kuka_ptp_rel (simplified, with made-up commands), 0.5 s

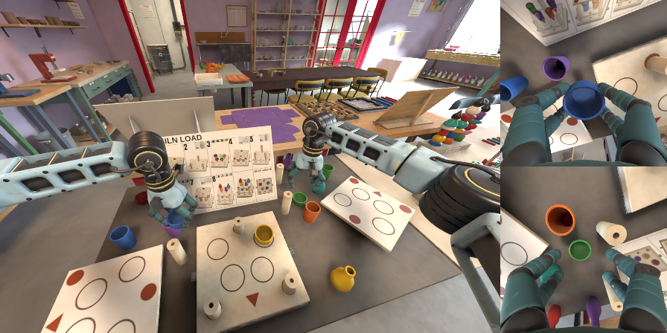R joints 94 23 -94 64 -85 90 133, 583 -141 124, -1 0 -100, 5 100 0, 61, tips 19 -39 131, 19 38 131, -19 39 131, -19 -39 131. L joints 110 66 -104 124 -82 89 -33, 392 236 143, 0 1 -100, -2 -100 -1, 36, tips 19 26 130, 19 -26 131, -19 -26 131, -19 28 131. Torso joints 619. Base. Camera 139 9 550, 77 7 -63, 9 -100 0

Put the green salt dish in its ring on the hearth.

R: PTP_REL {A1 -4.06, A2 -1.25, A3 -1.34, A4 -3.14, A5 -1.48, A6 -4.18, A7 3.23}
R: GRIP(61.4)
L: PTP_REL {A1 -3.49, A2 -15.47, A3 -2.15, A4 2.02, A5 -3.55, A6 -7.19, A7 16.77}
L: GRIP(21.6)
